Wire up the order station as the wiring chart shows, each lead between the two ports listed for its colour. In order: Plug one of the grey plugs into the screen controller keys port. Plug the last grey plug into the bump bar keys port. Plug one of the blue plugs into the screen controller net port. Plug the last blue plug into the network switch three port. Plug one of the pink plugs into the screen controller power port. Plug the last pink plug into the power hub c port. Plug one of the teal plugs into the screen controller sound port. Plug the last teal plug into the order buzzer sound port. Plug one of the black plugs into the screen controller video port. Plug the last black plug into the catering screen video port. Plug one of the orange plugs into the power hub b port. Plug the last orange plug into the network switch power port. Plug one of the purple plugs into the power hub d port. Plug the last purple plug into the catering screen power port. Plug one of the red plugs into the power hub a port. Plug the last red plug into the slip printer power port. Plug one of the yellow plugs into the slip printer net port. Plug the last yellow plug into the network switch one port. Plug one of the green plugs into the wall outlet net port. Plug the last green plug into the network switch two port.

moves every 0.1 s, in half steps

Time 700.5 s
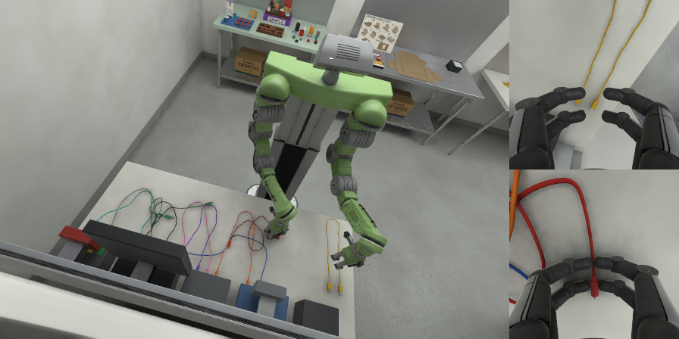C554 R568781357501600498589500545000t518491631i518507632m482513631r482487631e548734431 L636751316501600495598500519022t519519631i518481631m482481631r482519631e637714392

Rt500504497i500493496m500493497r500507497
Rt500513490i500479484m500480487r500521487
Rt500521482i500469471m500470475r500531475 L500498502
Rt500523479i500467467m500468471r500533470
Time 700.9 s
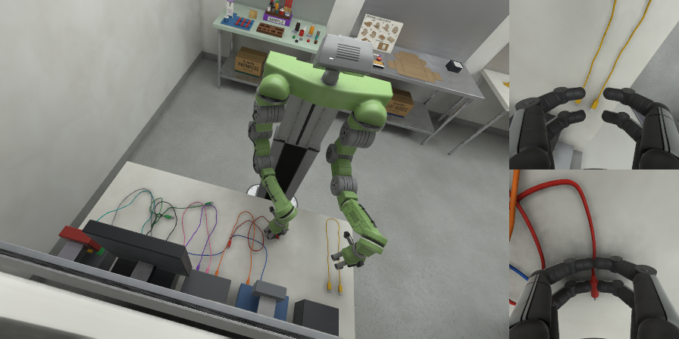C554 R568781357501600498589500545000t518493630i518505630m482510629r482489629e548735431 L636751316501600495598500519022t519519631i518481631m482481631r482519631e637714392

R500498502t501522481i500468469m500469473r500532472
R500488502t501520483i500470471
R500476502500502500500i500470472r500531473
R502458500498508498500i500469471
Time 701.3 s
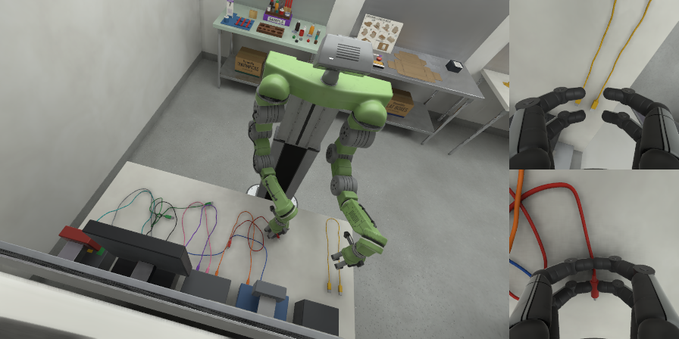C554 R568778357501600498590500544000t518494629i518504630m482511629r482490629e548734431 L636751316501600495598500519022t519519631i518481631m482481631r482519631e637714392

R502442496494520497500i500469469m500468473
R507430491484546496500t501521482
R514426485476570495500r500532473
R516424484472582497500
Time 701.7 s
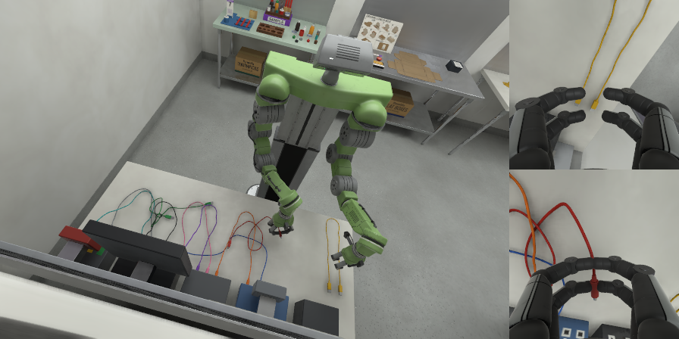C554 R570764354501599484600500507000t519494629i518504629m482510629r482490629e549732431 L636751316501600495598500519022t519519631i518481631m482481631r482519631e637714392

R518424482472584501500i500469470
R518424480471584505500t499521483
R518424480473584509500
R518420480474576513500
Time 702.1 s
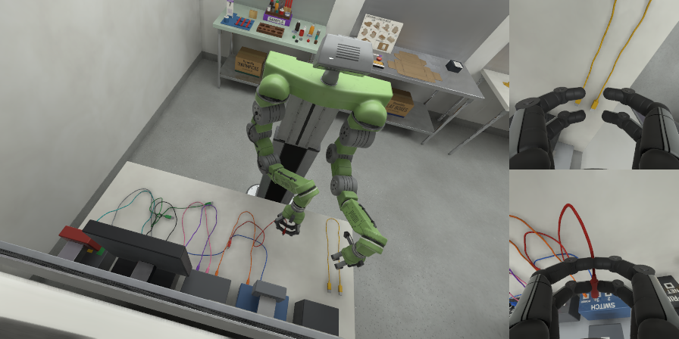C554 R573748349482593469586500448000t519494630i518505630m482510629r482490629e554730428 L636751316501600495598500519022t519519631i518481631m482481631r482519631e637714392

R516412480472562519500i500468469
R512398481469536525500t500521481i500468468
R508388483469512529500
R506382485468502531500
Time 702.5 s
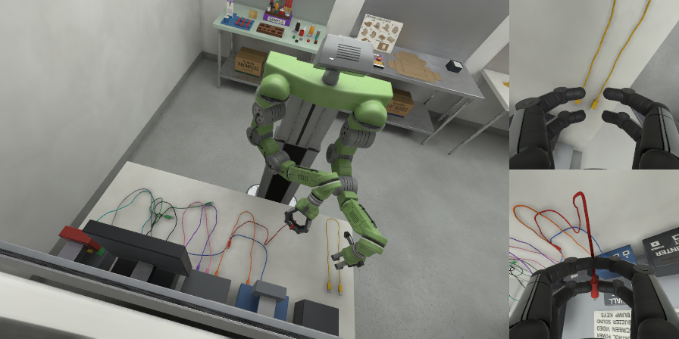C554 R576726344458580456572500431000t519494629i518505630m482510629r482490629e563719423 L636751316501600495598500519022t519519631i518481631m482481631r482519631e637714392

R504382482468500531500
R504384482468500531500
R504384482468500531500
R504386482468500531500
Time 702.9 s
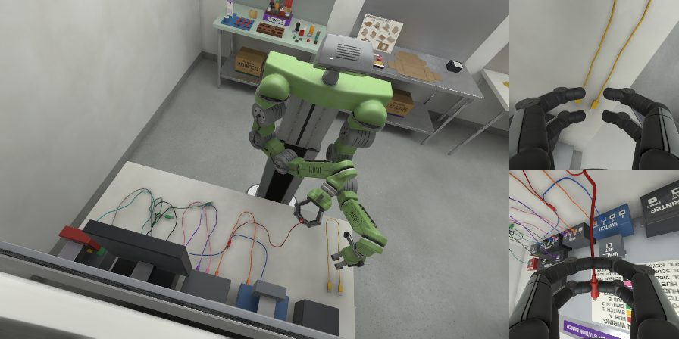C554 R576700339443557441572500431000t519494629i518505630m482510629r482490629e571714421 L636751316501600495598500519022t519519631i518481631m482481631r482519631e637714392

R504386484468498531500
R502386486471498527500
R499388490475500523500
R499392494482500518500
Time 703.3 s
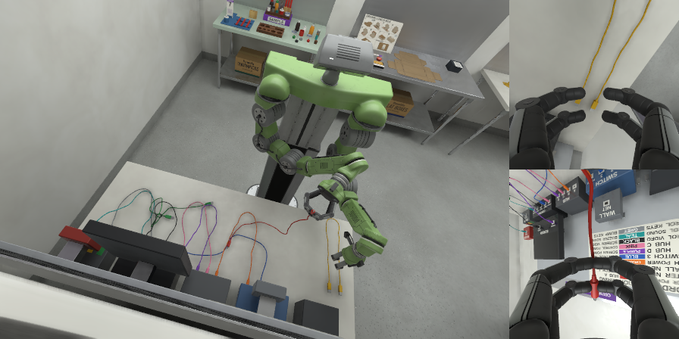C554 R577676336435534432572500431000t519494629i518505630m482510629r482490629e577709418 L636751316501600495598500519022t519519631i518481631m482481631r482519631e637714392

R498396498487500511500
R496398500491500509500
R496398502491500509500
R496398504491498509500
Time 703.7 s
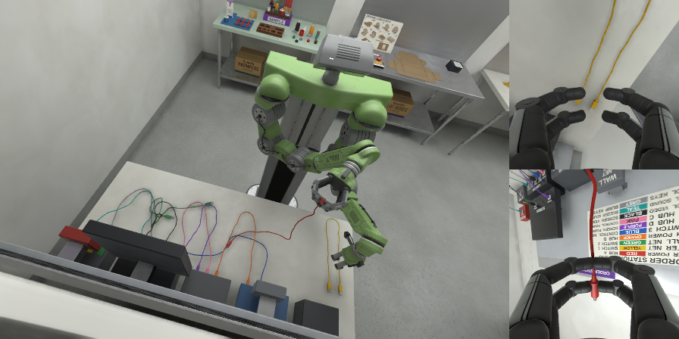C554 R576654335433525430572500430000t519494629i518505630m482510629r482490629e583699413 L636751316501600495598500519022t519519631i518481631m482481631r482519631e637714392

R496398504491498507500
R496398504491500507500
R498398502491500509500
R498398502489498509500
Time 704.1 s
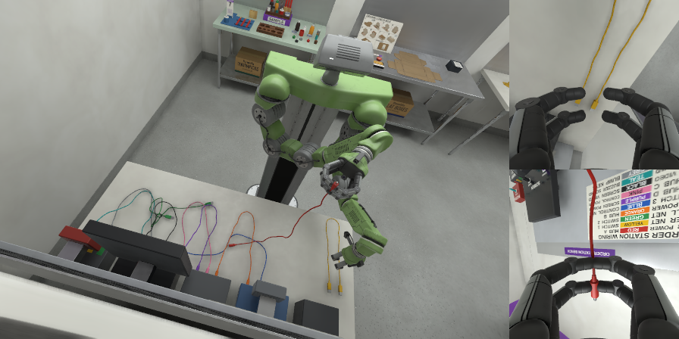C554 R576632335432517429572500431000t519494629i518505630m482510629r482490629e588687410 L636751316501600495598500519022t519519631i518481631m482481631r482519631e637714392

R496400502489498509500
R496410504
R496420504496500504500
R497428506
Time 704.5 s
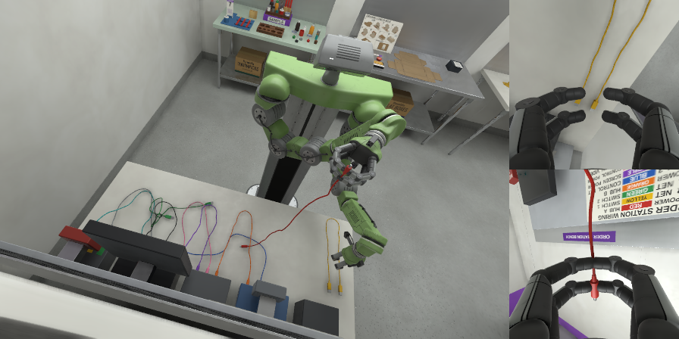C554 R576613334431511429572500430000t519494629i518505630m482510629r482490629e591674407 L636751316501600495598500519022t519519631i518481631m482481631r482519631e637714392

R498438504
R498452504
R498466504
R498474504
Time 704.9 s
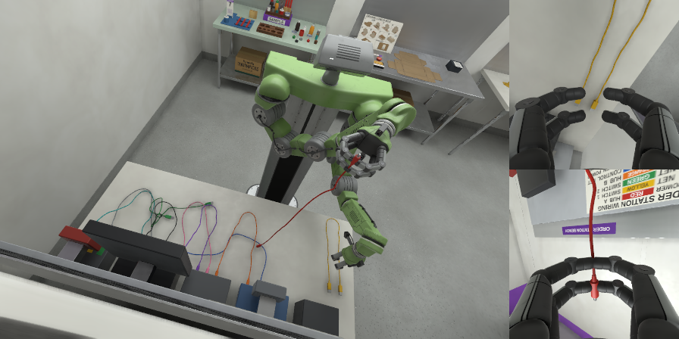C554 R576604335431511428572500431000t519494629i518505630m482510629r482490629e592665406 L636751316501600495598500519022t519519631i518481631m482481631r482519631e637714392

R497476506
R498476504
R498472504498498502500
R498456504496498504500
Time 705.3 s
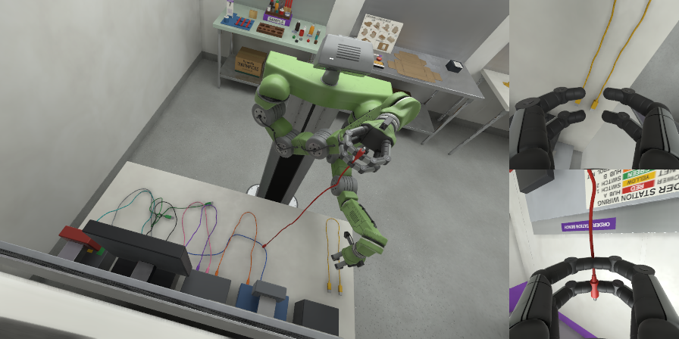C554 R576599334431510428572500431000t519494629i518505630m482510629r482490629e592661405 L636751316501600495598500519022t519519631i518481631m482481631r482519631e637714392

R498438504495500506500
R496418504493500505500
R496404504491500507500
R496400504489500509500e475412521 Le500502498
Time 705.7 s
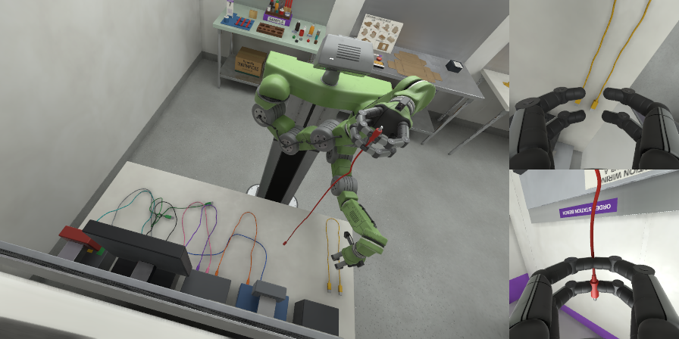C554 R575581334430504428572500430000t519494629i518505630m482510629r482490629e593648405 L636751316501600495598500519022t519519631i518481631m482481631r482519631e637714392

R496408504489498509500
R495432506493498507500
R498456504495498506500
R498478502
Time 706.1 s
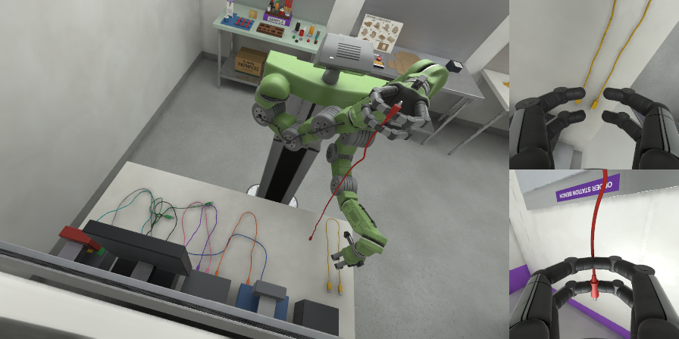C554 R575568334431497428572500431000t519494629i518505630m482510629r482490629e589635408 L636751316501600495598500519022t519519631i518481631m482481631r482519631e637714392

hold
R498498504
hold
hold
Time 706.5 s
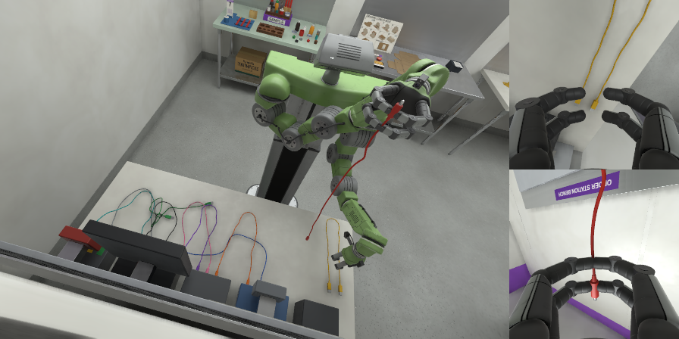C554 R575567334431497428573500431000t519494629i518505630m482510629r482490629e589635408 L636751316501600495598500519022t519519631i518481631m482481631r482519631e637714392

hold
hold
hold
hold
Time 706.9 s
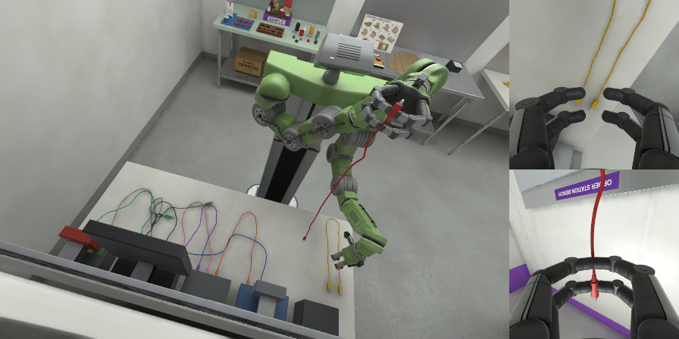C554 R575567334431497427573500431000t519494629i518505630m482510629r482490629e589635408 L636751316501600495598500519022t519519631i518481631m482481631r482519631e637714392

hold
hold
hold
hold
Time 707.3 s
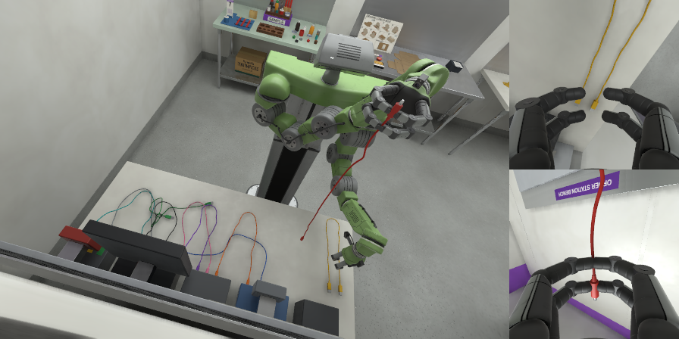C554 R575567334431497428573500431000t519494629i518505630m482510629r482490629e589635408 L636751316501600495598500519022t519519631i518481631m482481631r482519631e637714392

hold
hold
hold
hold
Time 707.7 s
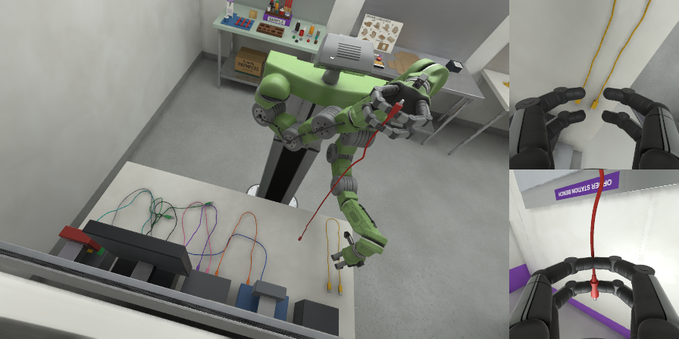C554 R575567334431497428573500431000t519494629i518505630m482510629r482490629e589635408 L636751316501600495598500519022t519519631i518481631m482481631r482519631e637714392

hold
hold
hold
hold
